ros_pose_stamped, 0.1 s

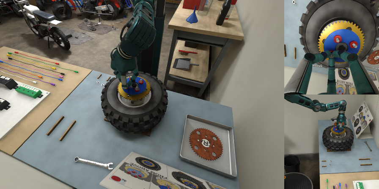R 595 30 218, 1 0 -100, 33 94 0, 7, tips 0 -12 152, 10 6 152, -10 6 151. Base. Camera 961 175 615, -63 -13 -77, -22 98 1
pose: {position: {x: 0.5954, y: 0.0300, z: 0.2177}, orientation: {x: 0.169, y: 0.986, z: -0.002, w: 0.003}}
gripper: {position: 0.0071}
thumb: {thumb_x: 0.0000, thumb_y: -0.0116, thumb_z: 0.1516}
index: {index_x: 0.0103, index_y: 0.0059, index_z: 0.1517}
middle: {middle_x: -0.0105, middle_y: 0.0060, middle_z: 0.1511}
base: {forward: 0.0000, left: 0.0000, turn_left: 0.000}

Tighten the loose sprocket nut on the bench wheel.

pose: {position: {x: 0.5961, y: 0.0295, z: 0.2196}, orientation: {x: 0.247, y: 0.969, z: 0.000, w: -0.001}}
gripper: {position: 0.0049}
thumb: {thumb_x: 0.0000, thumb_y: 0.0057, thumb_z: 0.1419}
index: {index_x: -0.0115, index_y: -0.0069, index_z: 0.1363}
middle: {middle_x: 0.0098, middle_y: -0.0058, middle_z: 0.1369}
